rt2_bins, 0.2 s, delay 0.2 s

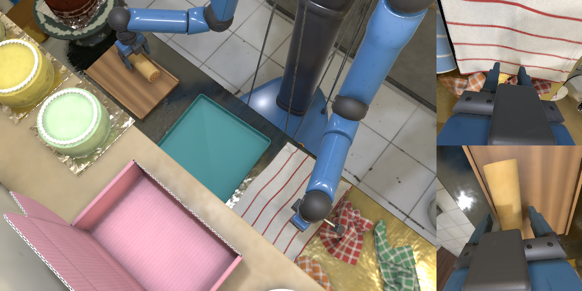R 311 -522 887, 0 0 -100, 97 -25 0, 80. L 529 279 906, 1 0 -100, -98 19 -1, 40. Base. Camera 769 198 2078, -25 -22 -94, -53 85 -5

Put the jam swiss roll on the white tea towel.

0 128 128 128 128 128 128 38 107 148 131 128 128 128 146 128 128 128
